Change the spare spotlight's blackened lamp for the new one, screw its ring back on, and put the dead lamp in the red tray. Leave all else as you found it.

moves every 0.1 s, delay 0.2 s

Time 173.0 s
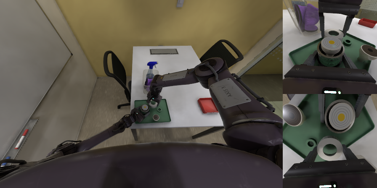C556 R526680350500600500416499554080e568558314 L510690337564542564571500429079e420618248 E495556

R494469494500498500500e503478500
R487479488499495500500e497488500
R479487483499492500500
R472495477500489500500
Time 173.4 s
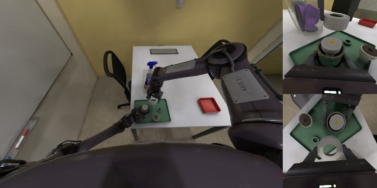C556 R523666347499600500414499550080e570548314 L510690337564542564571500429079e420618248 E495556

R469499475500488500500
R473501478500490500500
R480503483500492500500
R488505489500495500500
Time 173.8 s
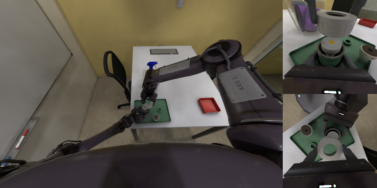C556 R511666338500600500407500536080e563547315 L510690337564542564571500429079e420618248 E495556

R495507495
R499505498
hold
hold
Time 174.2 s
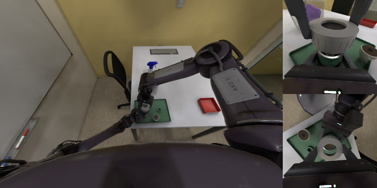C556 R507669335500600499405500531080e560549315 L510690337564542564571500429079e420618248 E495556

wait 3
R502499500
hold
R501499499
hold
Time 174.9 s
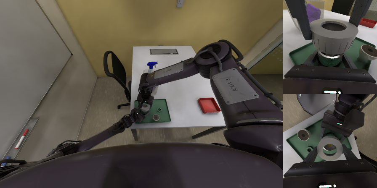C556 R508669335500600500405500532080e560549315 L510690337564542564571500429079e420618248 E495556

hold
R502504498501500503500
R504508498502500505500
R504510498502500506500
R502510498502500506500
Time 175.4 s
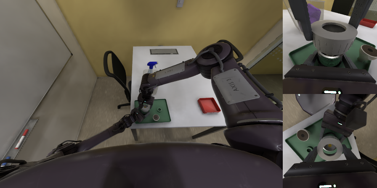C556 R508671335496600501405496532080e563550315 L510690337564542564571500429079e420618248 E495556

R500508498e501504500
R498506499
R495503501
R495501501
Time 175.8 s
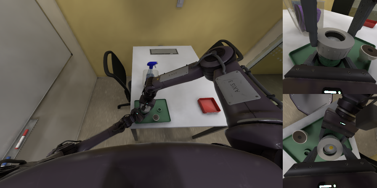C556 R508675335491600503406491531080e564552315 L510690337564542564571500429079e420618248 E495556

R496501500500500498500
R497502500499499496500
R498503499499500495500
R500504499499500496500
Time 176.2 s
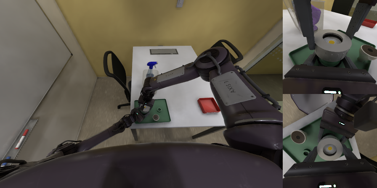C556 R507676335496600501405496531080e560553315 L509690338564542564571500429079e420618249 E495556

hold
hold
R500501499500500500513
hold
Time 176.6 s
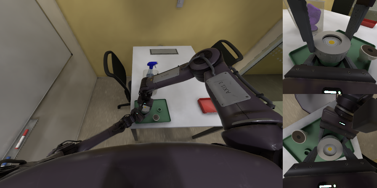C556 R508677335499600500405499531080e557554315 L510690338564542564571500429079e420618249 E495556

hold
hold
hold
hold
hold
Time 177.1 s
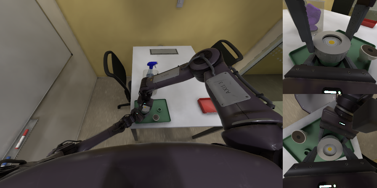C556 R507677335499600500405499531093e557554315 L510690338564542564571500429079e420618249 E495556

R501498498
R501496499500500500472
hold
hold
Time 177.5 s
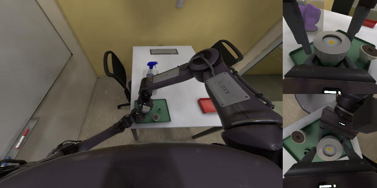C556 R507677335500600500405499531093e557554315 L510690337564542564571500429079e420618248 E495556

hold
hold
hold
R500499499500500500500
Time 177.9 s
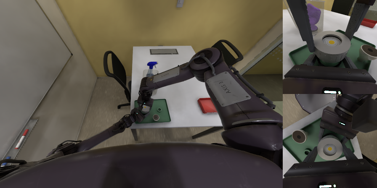C556 R508676335500600500405500531080e557554315 L510690337564542564571500429079e420618249 E495556

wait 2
R500499499500523500500
R500499499500546500500
R500500499500553500500
R501500498500553500500
R501500498500554500500
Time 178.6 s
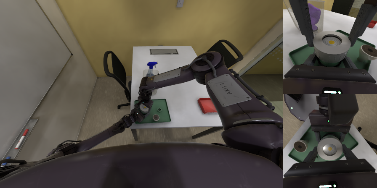C556 R507676335500600500435500576080e561559314 L510690337564542564571500429079e420618248 E495556

R500500498500554500500
R500499498500553500500
R500499498500553500500
R500500498500554500500
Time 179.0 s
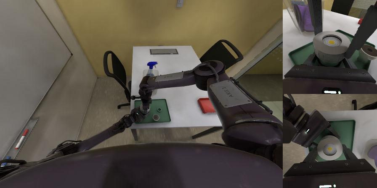C556 R507676335500600501511499599080e565566313 L510690337564542564570500429079e420618248 E495556

R500500498500554501500
R500500498500553501500
R500500498499553500500
R500500497499553500500
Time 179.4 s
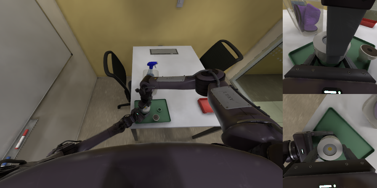C556 R508676335500600501580499560080e568573310 L510690337564542564570500429079e420618248 E495556

R499500497500554500500
R499500497500553500500
R499500497500553501500e501511496
R499500497500554501500
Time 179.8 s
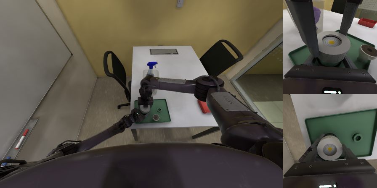C556 R508676336501600500598499483080e570579308 L510690337564542564570500429079e420618248 E495556

R498500497500554501500
R498500497500553501500
R498500498500553501500
R498500498500553501500e498504498
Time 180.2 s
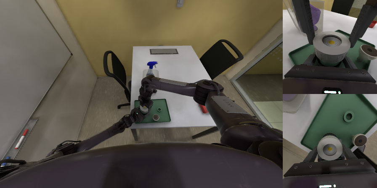C556 R508676335501600500555500416080e571584305 L510690337564542564571500429079e419618248 E495556

R498500498500554501500e498500500
R498500498500554500500e498499501
R498500498500553500500e498501500
R498500499500553501500e498501500
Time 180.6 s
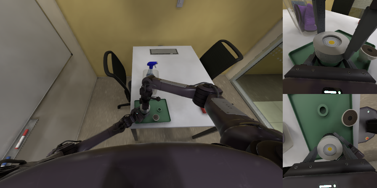C556 R508676335500600500476500403080e571585305 L510690337564542564571500429079e419618249 E495556

R498500499500554501500e498502499
R498500499500554500500e498501500
R498500499500553500500
R498500499500553500500
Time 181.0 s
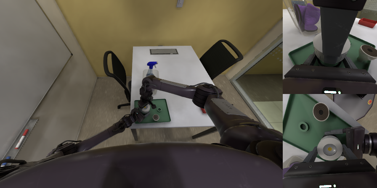C556 R508676335500600500418500442080e571586305 L510690338564543564571500429079e420618249 E495556

R499500499500552500500
R499500499500545501500e499507495
R499500499500535500513
R499499499500519500500
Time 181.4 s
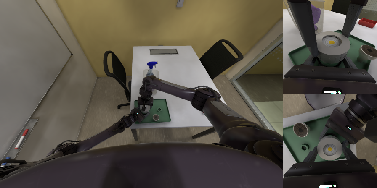C556 R508676335500600500401500517080e571590302 L510690337564543564571500429079e419618249 E495556

R500499499500506500500
hold
hold
hold
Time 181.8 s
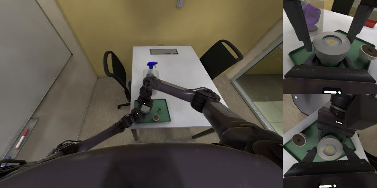C556 R507677335500600500409500541093e571591301 L510690337564543564571500429079e420618249 E495556

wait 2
R500500499500477500500
R500500499500454500500
R500499499500447500500
R500499499500447500500
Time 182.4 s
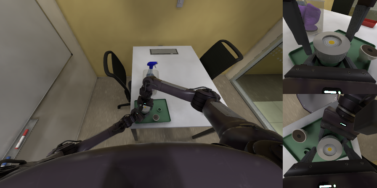C556 R507677335500600500400500508093e571589302 L510690337564543564571500429079e420618249 E495556

R500499500500446500500e499486508
R500500497500445500500
R500500495499445500500
R500500495499446500500
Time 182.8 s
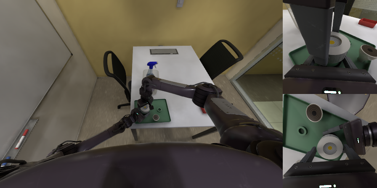C556 R507677336500600501426500433092e571584305 L510690337564542564571500430079e420618248 E495556

R500499495499446500500e496486508
R500499496500445500500e495485508
R500499499500446500500e494486507
R500500499500446500500
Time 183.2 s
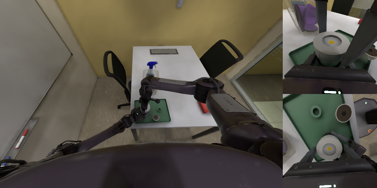C556 R508676335500600500498500400093e570578308 L510690337564542564570500429079e420618249 E495556

R500499500500446500500
R500499499500446500500
R500499499500446500500
R501499499500447500500e492484506
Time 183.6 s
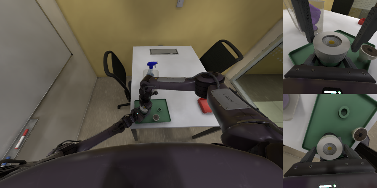C556 R507677335500600500572500431093e568573311 L510690337564542564570500429079e420618249 E495556

R500499499500446500500
R500499499500446500500
R500499499500447500500
R500499500500447501500
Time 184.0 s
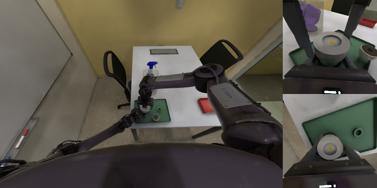C556 R508676335501600500600499506093e565566313 L510690337564542564570500429079e420618249 E495556

R500499499500446501500e489484504
R500500496500446500500
R500500495500446500500e490489502
R500500495499446500500e497497500
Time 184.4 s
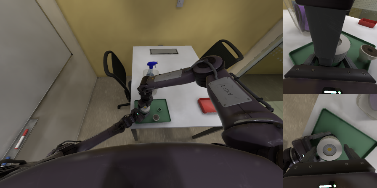C556 R507676336500600501565499576092e561558314 L510690337564542564571500429079e420618248 E495556

R500500496499445500500e498502500
R500499499500446500500e498500500
R500499499500446500500e498500500
R500500499500446500500
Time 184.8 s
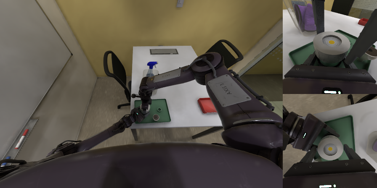C556 R507676335500600500488500599093e560557315 L510690337564542564570500429079e420618249 E495556

R501500499500447500500
R501499499500448500500
R500499499500455500500
R500499500500466500500
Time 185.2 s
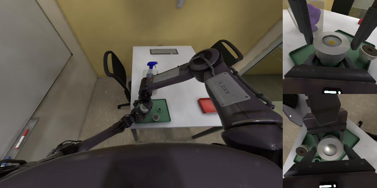C556 R508677335500600500420500560093e556553315 L510690337564542564570500429079e420618249 E495556

R501499500500481500500
R501499499
hold
R500499499500501500472
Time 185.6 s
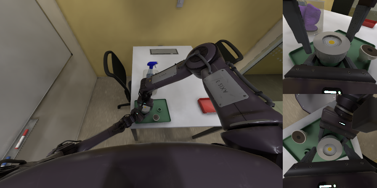C556 R508677335500600500405500531093e553550315 L510690337564542564571500429079e420618249 E495556

hold
R500500499500500500500
hold
R501499499
hold
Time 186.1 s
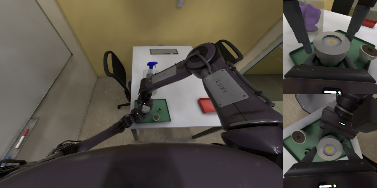C556 R507677335500600500405500531083e553550315 L510690337564542564571500429079e420618249 E495556

hold
hold
R500499499500522500500
R500499499500545500500
R500499499500552500500
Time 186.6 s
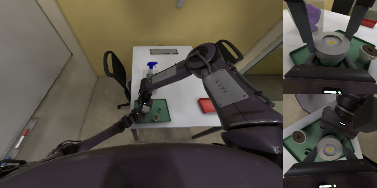C556 R508677335500600500410500544081e554551315 L510690337564542564571500429079e420618248 E495556

R501499498500552500500
R501499498500553500500
R500499498500553500500
R500499498500552500500
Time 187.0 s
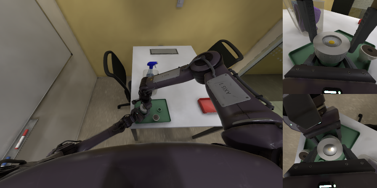C556 R507677335500600500469500595081e560558314 L510690337564542564570500429079e420618248 E495556

R500499498500552500500
R500499498500552500500
R500499498500553500500
R500499498500553500500
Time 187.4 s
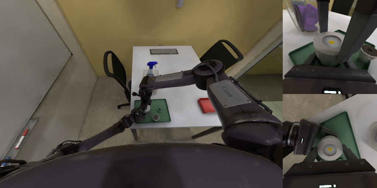C556 R508677335500600500546500589081e565566313 L510690337564542564570500429079e420618248 E495556

R500499497500552500500
R500499497500552500500
R500499497500553501500
R499499497499553501500
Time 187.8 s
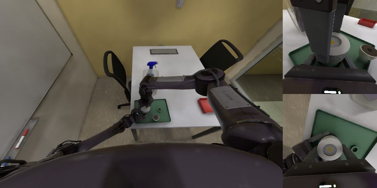C556 R508677335501600501596499528081e568573311 L510690337564542564570500429079e420618248 E495556

R499499497499552500500
R499499497499552500500
R499499497500553501500
R499499497500553501500e501511495
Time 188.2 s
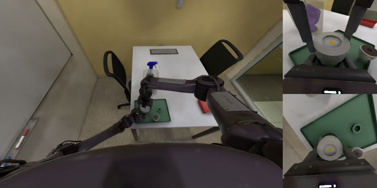C556 R508677335501600500587500450081e570579308 L510690337564542564570500429079e420618248 E495556

R498499498500552500500
R498499498499552500500
R498499498499552501500
R498499498500552501500
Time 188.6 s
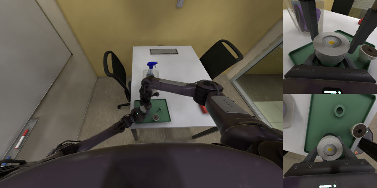C556 R508677335501600500524500403081e570584305 L510690337564542564571500429079e420618248 E495556

R498499498500553500500e498503499
R498499498499553500500
R498499498499552501500e498499501
R499499498500552501500e499498501
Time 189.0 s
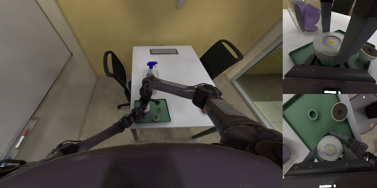C556 R508677335501600500456501410081e571587304 L510690337564543564571500429079e419618249 E495556

R499499499500553501500e498498501
R499499499500553501500
R499499499500551501500
R499499499500544500500
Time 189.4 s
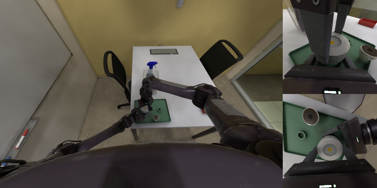C556 R508677335500600500405500469081e571587304 L510690337564543564571500429079e420618249 E495556

R499499499500535500500
R500499499500526501500e499503499
R500499499500518501500
R500499499500510500500
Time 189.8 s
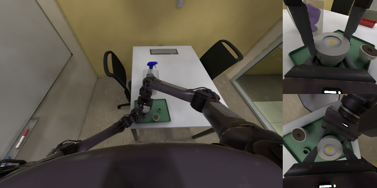C556 R508677335500600500405500532081e571591301 L510690337565542563570500428079e420618249 E495556

R500499499500504500500
R500499499
hold
R500499499500502500516 L500499500500497500523
hold
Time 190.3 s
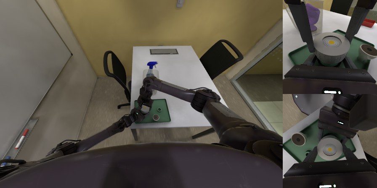C556 R508677335500600500408500539080e571591301 L510690337565542563569500428079e419618249 E495556

hold
hold
hold
hold
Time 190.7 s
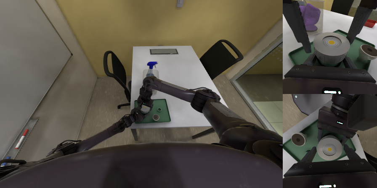C556 R507677335500600500408500540096e571591301 L510690338564542564571500429086e420618249 E495556

R500497499 L499499498500500500500
R500485499 L496496495
R501472499501498500500e505486508 L492491491
R503467497502487500500e511474513 L489486488
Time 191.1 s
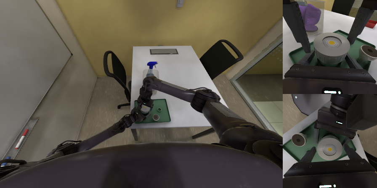C556 R507677335500600500409500540096e571591301 L510690337564542564571500429102e420618248 E495556

R505470493503474501497e516465514 L486483486
R508479491505463500500e518457514 L485482484
R510488490506456499500e518463509 L485481484
R511494489507453498500e518478501 L484481484
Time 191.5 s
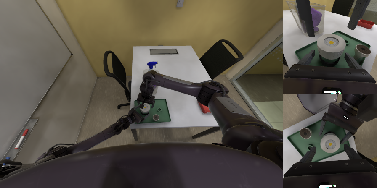C556 R509663334498600504401498514096e578576307 L504684332564543564571500429102e410615243 E495556

R511497489507452498500e518486497 L483481485499499500500
R511499490508452496496 L482482486497497501500
R510500490509452495493 L481483487495496502497
R510500490509453494500 L479484489493495503500
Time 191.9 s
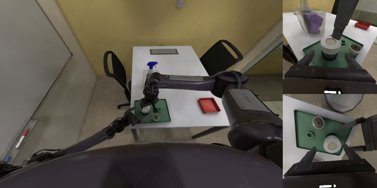C556 R514661330496599513416503445089e586568307 L497676325563544564572499430102e400610237 E495556

R510499490509453493500e513488496 L477485491491493504500
R510499489510453492500e512485497 L476485492490491504500
R510500490510453491496 L475486492490490504500
R510500490510453489500 L474486492490489505497
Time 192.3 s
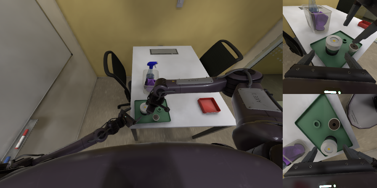C556 R517661326493598521466517408086e591565305 L488670322556553564577496436102e393604234 E495556

R510499489511454488500 L474485493490489505496
R511499489512454487500e509486497 L475486493491488505500
R510499490512454486496 L475486493492488505500
R510500490512455485500e512496492 L475486492492488505500
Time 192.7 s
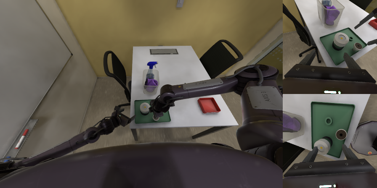C556 R522661322490595530537532413082e596560304 L477663318542566563587492451095e386597232 E495556

R510501489512456484500 L476486493493488505497
R511504489513456483500 L479487494494489505500
R510506490513457482496 L481489494495491504500
R510512491512461483500e504499498 L484490495497492504500
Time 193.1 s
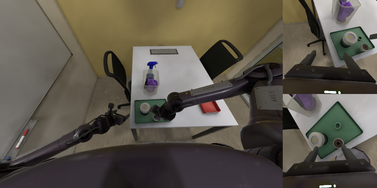C556 R527662317486590541592527472078e601555301 L465657315523577560595495470092e381590231 E495556

R508518491511465484500e506512494 L486492496497493503500
R506523493508477489500e504518496 L490493497498494502500
R503524497504490495500e498521498 L492495496498495502500
R500520499e499518498 L494497497498497502500
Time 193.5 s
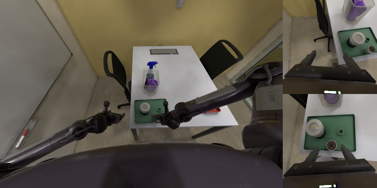C556 R531668313484587547596503528074e602558300 L458652314512581558598498482092e380588231 E495556

R499513499500499500500e501512497 L496498498499498501500
Re501507497
R500501499
hold
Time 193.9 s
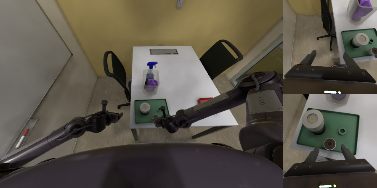C556 R531676313484586548594500533074e602564299 L455651313508582557599500487092e380588230 E495556

L500499499
hold
L500500499
hold
